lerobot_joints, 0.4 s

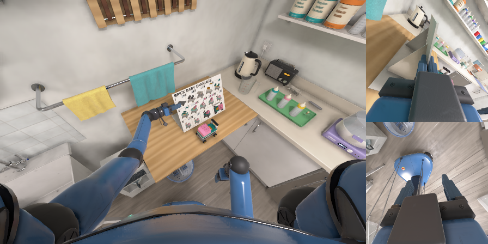R joints 6 -26 135 0 -109 -6, 263 -235 91, 0 1 -100, 0 -100 -1, 75. L joints -3 34 44 91 -58 -72, 725 -9 191, 48 -88 -8, -75 -45 48, 7. Torso joints 831. Base. Head -3 54. Camera 104 -4 840, 59 -3 -80, -5 -100 0
{"right_j1.pos": 6.3, "right_j2.pos": -26.2, "right_j3.pos": 135.3, "right_j4.pos": 0.3, "right_j5.pos": -109.4, "right_j6.pos": -6.4, "right_grip.pos": 80, "left_j1.pos": -3.1, "left_j2.pos": 34.3, "left_j3.pos": 44.5, "left_j4.pos": 91.5, "left_j5.pos": -58.1, "left_j6.pos": -71.6, "left_grip.pos": 8, "t1.pos": 830.8, "forward.pos": 0.0, "left.pos": 0.0, "turn_left.pos": 0.0, "pan.pos": -3.1, "tilt.pos": 53.6}

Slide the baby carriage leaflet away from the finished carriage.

{"right_j1.pos": 6.3, "right_j2.pos": -26.1, "right_j3.pos": 135.3, "right_j4.pos": 0.3, "right_j5.pos": -109.5, "right_j6.pos": -6.4, "right_grip.pos": 80, "left_j1.pos": -3.1, "left_j2.pos": 34.2, "left_j3.pos": 44.7, "left_j4.pos": 91.2, "left_j5.pos": -57.7, "left_j6.pos": -72.0, "left_grip.pos": 43, "t1.pos": 830.8, "forward.pos": 0.0, "left.pos": 0.0, "turn_left.pos": 0.0, "pan.pos": -3.2, "tilt.pos": 53.6}
